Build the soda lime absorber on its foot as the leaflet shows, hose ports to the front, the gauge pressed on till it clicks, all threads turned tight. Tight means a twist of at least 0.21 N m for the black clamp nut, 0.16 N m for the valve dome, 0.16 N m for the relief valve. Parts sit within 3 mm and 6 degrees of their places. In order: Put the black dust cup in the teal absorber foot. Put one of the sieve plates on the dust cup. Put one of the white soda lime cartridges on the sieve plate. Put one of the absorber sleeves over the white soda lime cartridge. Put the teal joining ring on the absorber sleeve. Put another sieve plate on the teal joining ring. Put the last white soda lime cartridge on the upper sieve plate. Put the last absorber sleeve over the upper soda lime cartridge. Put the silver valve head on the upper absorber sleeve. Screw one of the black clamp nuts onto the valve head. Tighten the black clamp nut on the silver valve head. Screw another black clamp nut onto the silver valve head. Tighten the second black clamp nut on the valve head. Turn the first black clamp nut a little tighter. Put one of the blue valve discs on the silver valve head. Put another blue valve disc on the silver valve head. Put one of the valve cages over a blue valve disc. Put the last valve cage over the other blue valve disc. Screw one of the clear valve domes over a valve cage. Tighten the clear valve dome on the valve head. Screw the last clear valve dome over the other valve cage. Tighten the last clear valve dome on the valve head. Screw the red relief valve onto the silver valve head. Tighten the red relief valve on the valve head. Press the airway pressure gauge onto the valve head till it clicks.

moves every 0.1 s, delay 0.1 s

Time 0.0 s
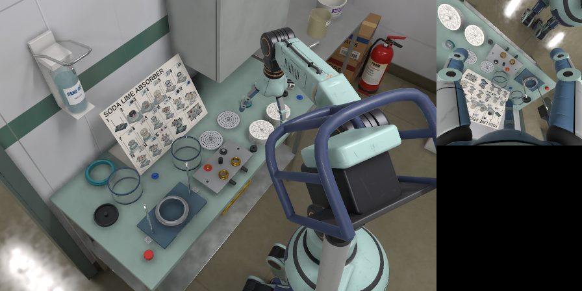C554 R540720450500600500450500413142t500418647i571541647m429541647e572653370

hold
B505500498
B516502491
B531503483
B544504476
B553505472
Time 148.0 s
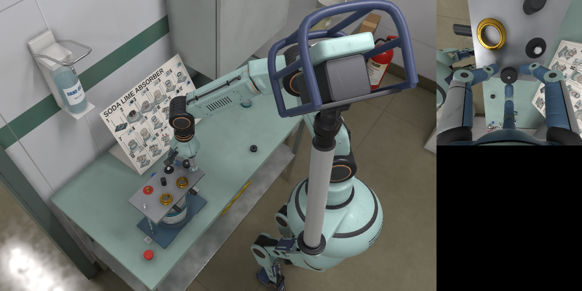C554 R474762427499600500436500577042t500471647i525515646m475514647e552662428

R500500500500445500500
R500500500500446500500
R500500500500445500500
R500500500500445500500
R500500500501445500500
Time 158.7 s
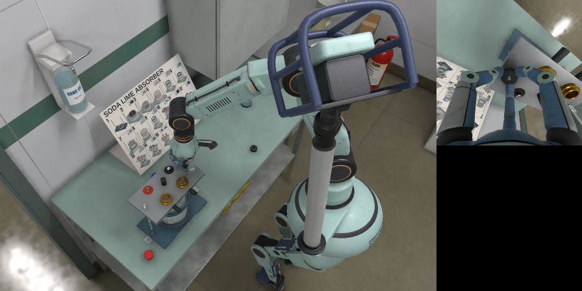C554 R474762426500600500425500433022t500481645i517509646m484511645e552662428

R500500500499555500500
R500499500500555500500
R500499500500554500500
R500500500500555500500
R500500500500554500500
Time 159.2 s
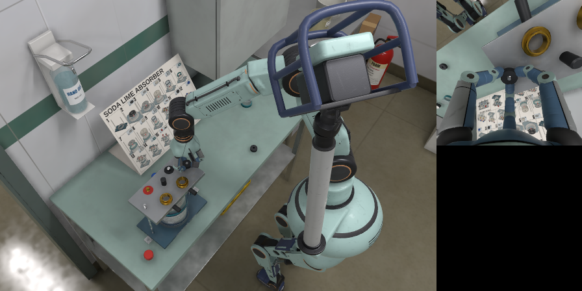C554 R474762426500600500405500530022t500481645i517509646m484511645e551662428

R500499500499555500500
R500499500499555500500
R500500500500554500500t500530480i462481468
R500500500500554500500
R500499500500555500500
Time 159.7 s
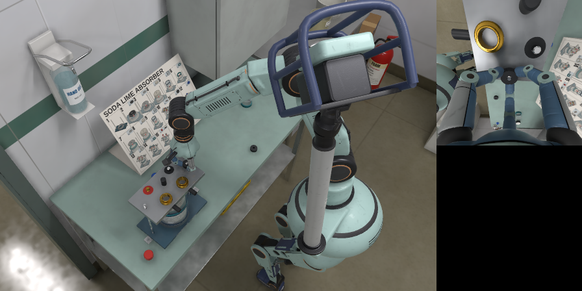C554 R474762426500600500478500598022t500481645i516510646m484511645e551662428

R500499500500554500500
R500500500500554500500
R500499500500555500500
R500499500500555500500
R501500500500555500500
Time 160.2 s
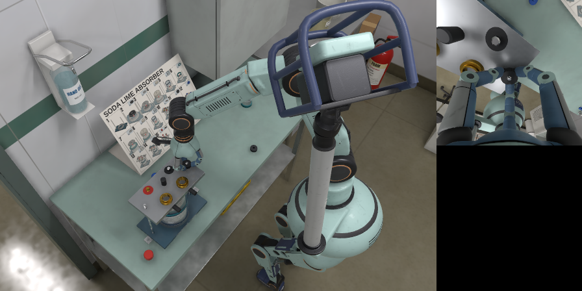C554 R474762426500600500572500569022t500481645i516510646m484511645e552662428

R501499500500551500500t500523487i469484478m529481478
R501499500500531500500t500508497i488494495m511493495
R501500500500511500500t500499500i501500500m499501500
R500500500t500497500i502502500m498502500
R500500500500496500500t500496500i503503500m496502500
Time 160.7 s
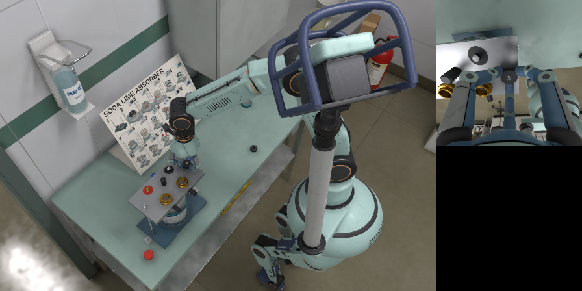C554 R474762426500600500596500527027t500478646i519510646m482512646e552662428

R500500500500477500500t500493500i506505500m493503500
R500500500500456500500i506504500m493503500
R500500500500447500500i504502500m495502500
R500500500500446500500
R500500500500445500500t500500501
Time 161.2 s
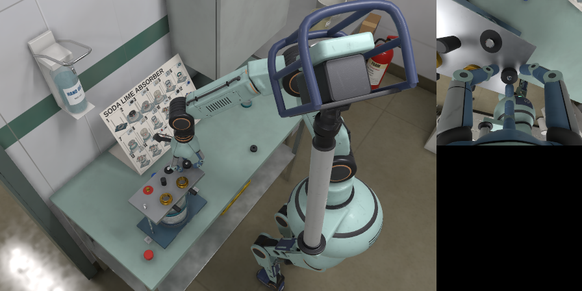C554 R474762426500600500552500585042t500471646i525515646m475515646e552662428

R500500500500445500500
R500500500500446500500
R500500500500445500500
R500500500500446500500
R500500500500445500500
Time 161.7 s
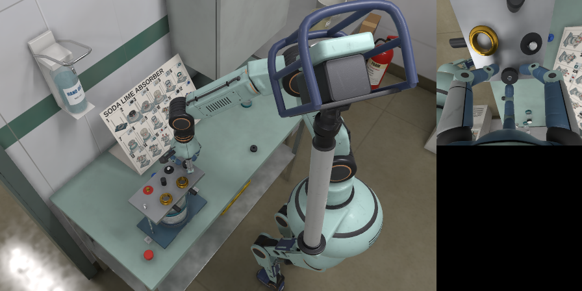C554 R474762426500600500453500588042t500471647i525515646m475515646e552662428

R500500500500445500500
R500500501500446500500
R500500501500445500500
R500500500500445500500
R500500499500445500500
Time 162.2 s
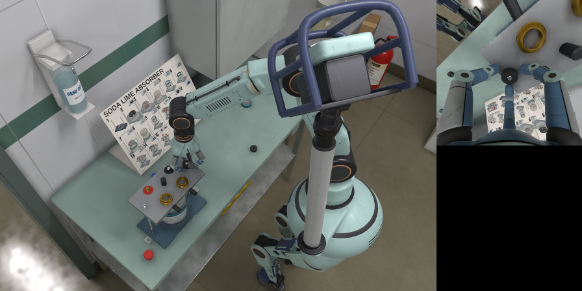C554 R474762426500600500400500504042t500471647i525515646m475515646e552662428

R500500500500446500500
R500500500500446500500
R500500500500447500500
R500500500501446501500
R500500500501446501500
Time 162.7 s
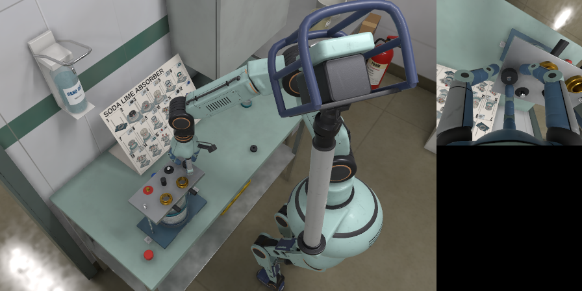C554 R474762426499600500445500416042t500471647i525515646m475515646e552662428

R500500500500445500500
R500500500500445500500
R500500500500446500500
R500500500501446500500
R500500500501446500500
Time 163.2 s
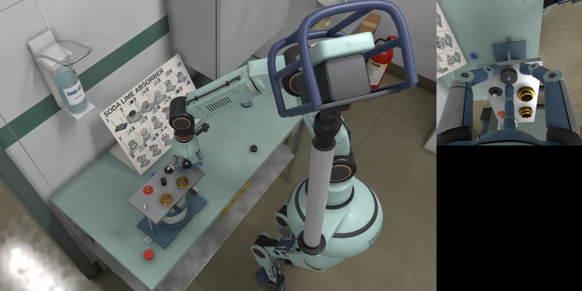C554 R474762426500600500544500410042t500471647i525515646m475515646e552662428

R500500500500446500500t500506500i497498501m503498501
R500500500500446500500
R500500500500450500500t500506500i496497500m504498500
R500500500500469500500t500506500i495497500m505497500
R500500500t500506500i495497500m505497500
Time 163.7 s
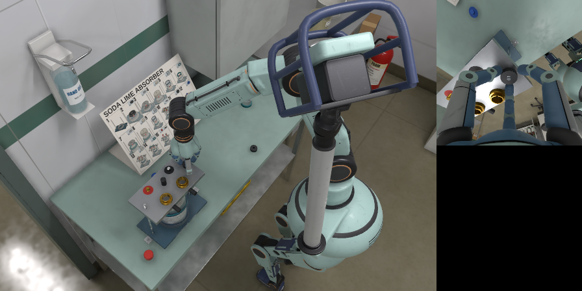C554 R474762426500600500597500477031t500478647i521512647m479513647e551662428

Rt500500499i495497500m504497500
R501500500500500500500i495497500m505497500
Rt500510496i491495495m509495496
Rt500524489i476487484m524487485
Rt500534480i465480470m536480471
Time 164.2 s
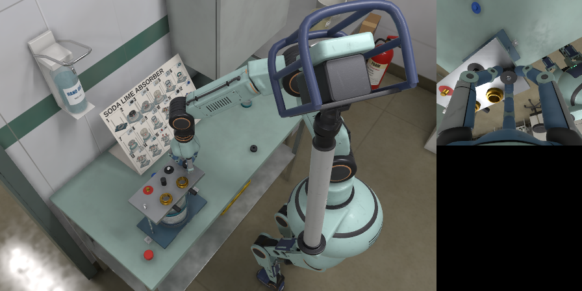C554 R474762426500600500598500479023t500480647i516510647m483510647e552662428

Rt500535477i462478466m538478466
R501499499500504500500
R501499499500523500500t500534478i463477467
R501499500500543500500m537478467
R501499500500552500500
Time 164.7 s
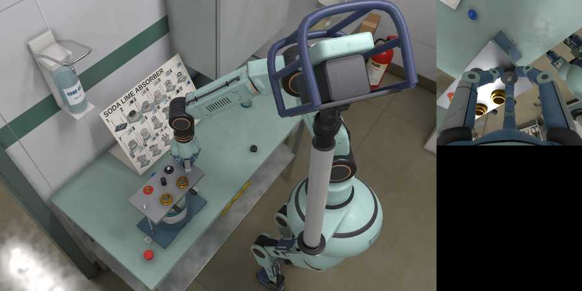C554 R474762426500600500585500448022t500481646i517509646m484511646e552662428

R501499500500555500500
R501499500499555500500
R501499500499555500500
R501499500500555500500
R501499499500554500500m536476467
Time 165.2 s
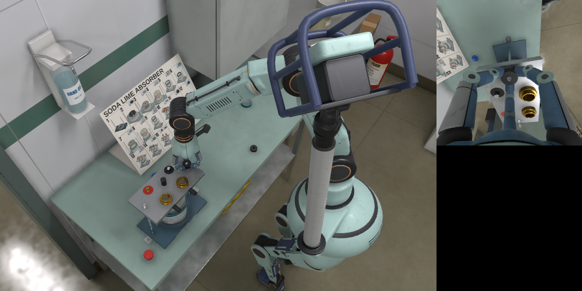C554 R474762426499600500499500400022t500482646i517509646m484511646e552662428

R501499499499555500500
R501499500499555500500
R500499500499554500500
R500499500500554500500
R500499500500555500500
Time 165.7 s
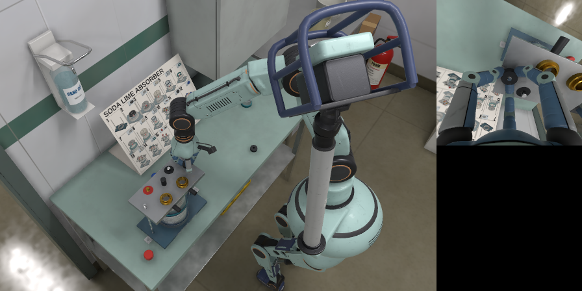C554 R474762426499600500413500450022t500482646i516509646m484511646e552662428

R500499500499555500500
R500499500499555500500
R500499500500554500500
R501499500500554500500
R501499500500555500500
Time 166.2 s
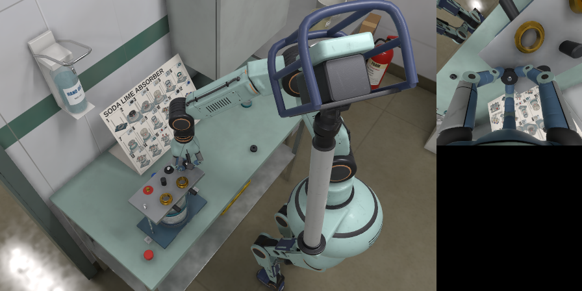C554 R474762426500600500413500549022t500482646i517509646m484511646e552662428

R500499500500554500500
R500498500500554500500
R501498500500555500500
R501499500500555500500m535475467
R501498500500555501500
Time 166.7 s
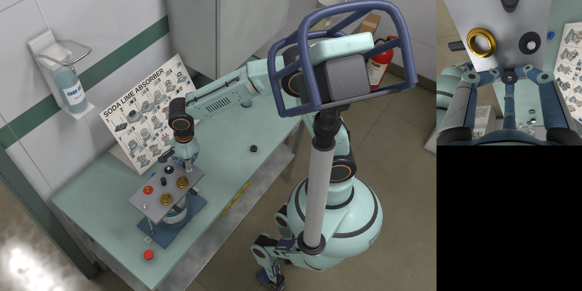C554 R474762426500600500498500600022t500482646i517509646m484511646e551662428

R501498500500554500500
R501498500500554500500
R501498500500554500500
R501498500500554500500
R501498500500550500500t500526485i469482477m529480477
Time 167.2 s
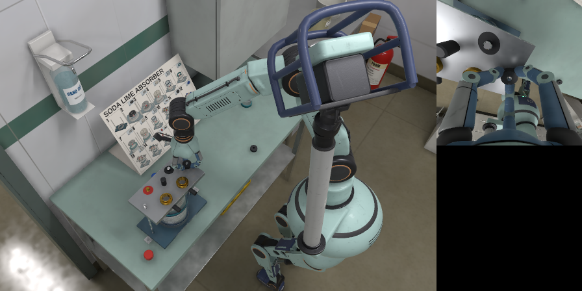C554 R474763426500600500585500553022t500481646i516509646m483510646e552662428

R501498500500532500500t500509496i488493494m511492494
Rt500499500i501500500m499500500
Rt500497500i502502500m498501500
R500499500500496500500t500496500i504503500m496502500
R500500500500479500500t500492500i507505500m492504500
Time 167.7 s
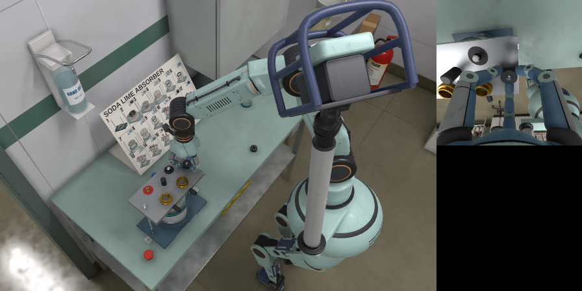C554 R474762426499600500596501529029t500477647i519511647m481511646e552662428

R500500500500461500500t500493500m494504500
R500500500500454500500t500496500i504502500m496502500
R500500500500452500500
R500500500500451500500
R500500500500452500500
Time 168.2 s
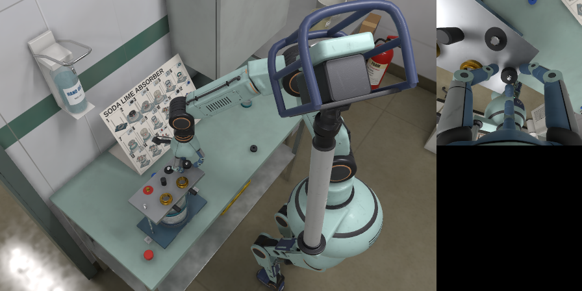C554 R474762426500600500542501591042t500471647i525514647m475515646e552662428

R500500500500451500500
R500500500500452500500t500506500i495498500m504498500
R500500500500452500500
R500500500500454501500t500506500i495498500m504498500
R500500500500472501500t500506500i495497500m504498500
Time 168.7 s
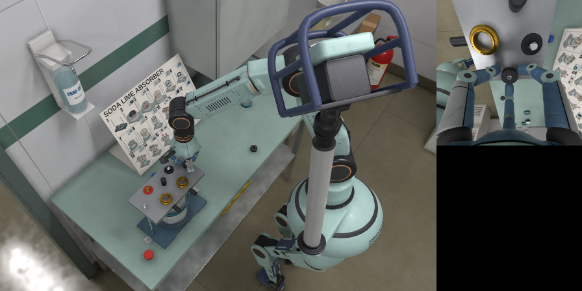C554 R474762426499600500454500589033t500477647i521512647m478513646e552662428

Rt500506500i495497500m504498500
Rt500501500i495497500m504497500
R500500500i500500499m504497500
Rt500509496i490494495m508495496
Rt500523489i475485484m524487485
Rt500527485i469482478m529483479
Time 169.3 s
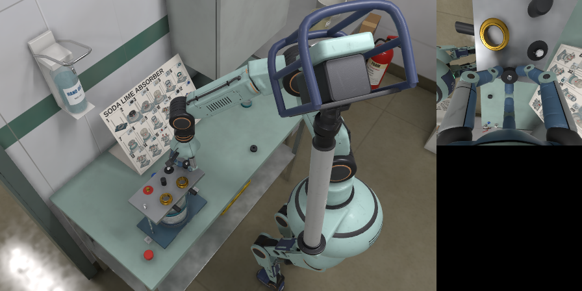C554 R474762426499600500448500585024t500481647i518510647m483510646e552662428

hold
R500499500500503500500
R500499500500519500500i470482479
R500499500500538500500t500524487m528485481
R499499500500546500500
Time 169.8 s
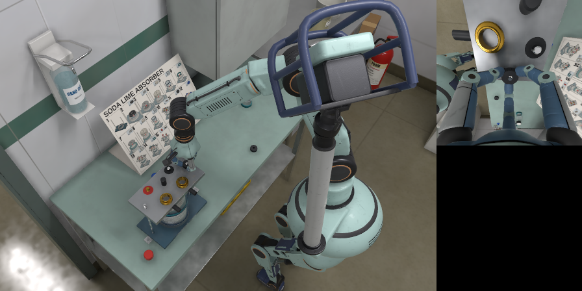C554 R474762426499600500475500597023t500482646i518510646m482509646e552662428

R499499500500547499500t500527484i466480475m532483477
R500499501500547500500t500530481i464479470m535481472
R500499501500547500500t500532479i461477466m538480468
R500499501500547500500
R500499501500547500500
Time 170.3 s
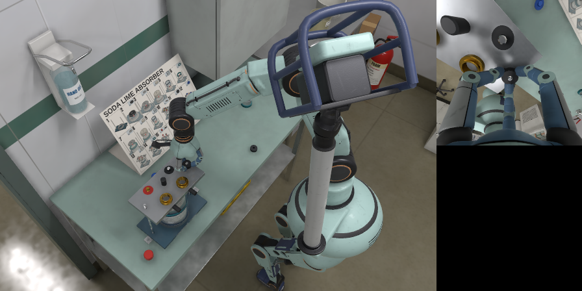C554 R474762426500600500560500580022t500482646i517510646m483509646e551662428

R500499501500547500500
R500499501500545500500
R500499501500527500500
R501499501500510500500
hold
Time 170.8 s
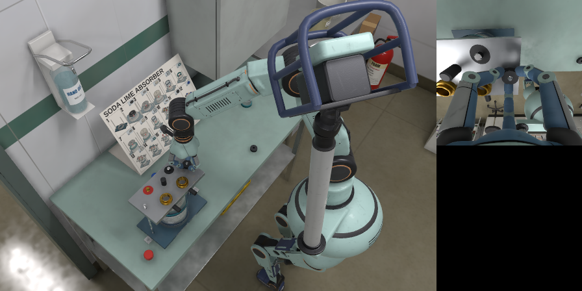C554 R473762426499600500595500532022t500482646i517510646m483509646e551662428

hold
Rt500525486i468482477m531485478
Rt500509496i488493494m512494494
Rt500499500i501500500m499500500
Rt500497500i503501500m498501500
Rt500496500i504502500m496502500
R500500500t500491500i508505500m493505500
Rt500491500i506504500m493505500
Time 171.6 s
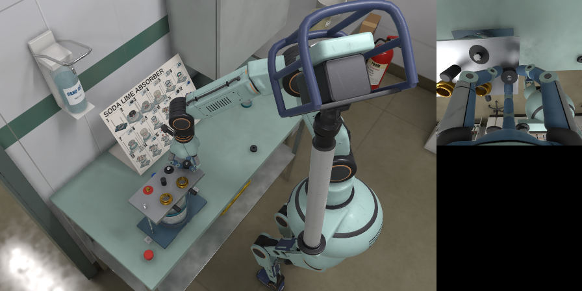C554 R474762426499600500595500532031t500477647i521512646m479511646e552662428

Rt500495500m496503500
Rm499501500
hold
R500499500
R500491500
R500482500m500501500
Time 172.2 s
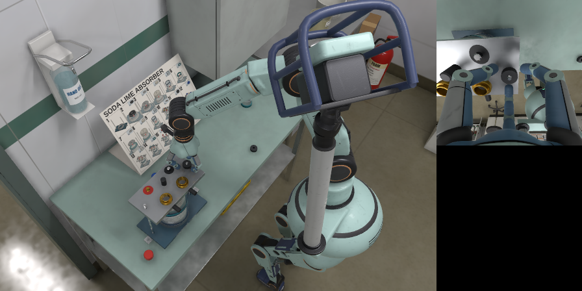C554 R474761426500600500595500532044t500470647i526515646m474515646e552662428

R501478501
R502479503500499500500
R506485506500496500500
R510492509500493500500
R515499514500488499500
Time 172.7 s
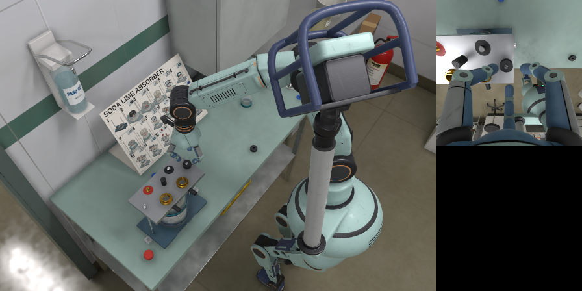C554 R476751429499600500593501538045t500470647i526515646m474515646e558659428

R520506519500482499500
R526514524500476500500
R531520528500470500500
R533525529500464500500
R533528528501460500500
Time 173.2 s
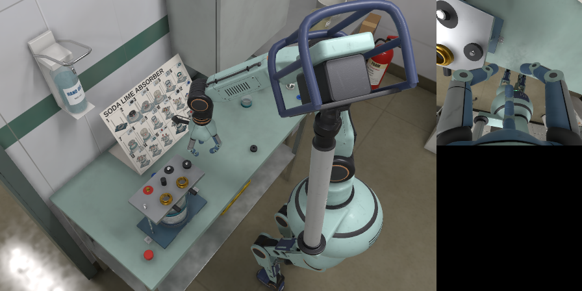C554 R491760442499600499563501577045t500470647i526515646m474515646e566657430

R534529528501457500500
R534530528501456500500
R533530528501456500500
R533530527500456499500
R532530527500457499500
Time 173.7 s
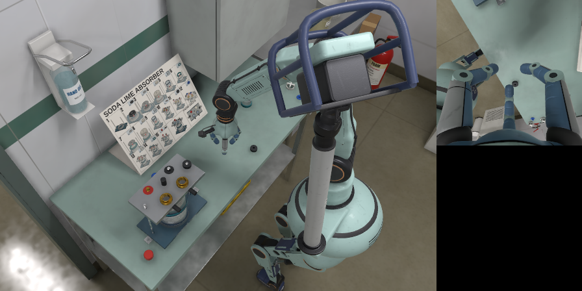C554 R510777457500600499486501599045t500470647i526515646m474515646e569656433

R532531527501458500500
R533532527501460500500
R533531527501463500500
R532531527501467500500
R531530526501472500500
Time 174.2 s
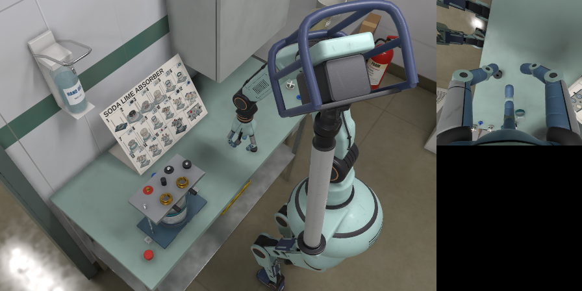C554 R527794472500600499424500565045t500470647i526515646m474515646e564659442

R527528523501481499500
R521525517501490499500
R513521511501495500500
R507517507
R503510503
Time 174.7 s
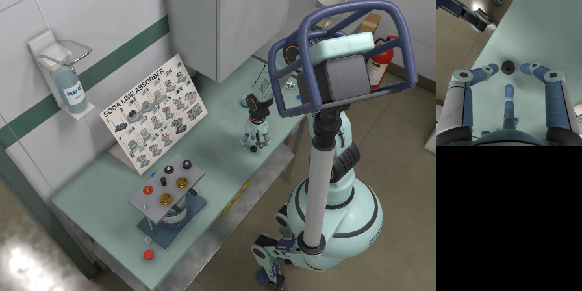C554 R537807480500600500413500549045t500470647i526515646m474515646e559665453

hold
R500500500
hold
hold
R499502499
R499505498500501499500
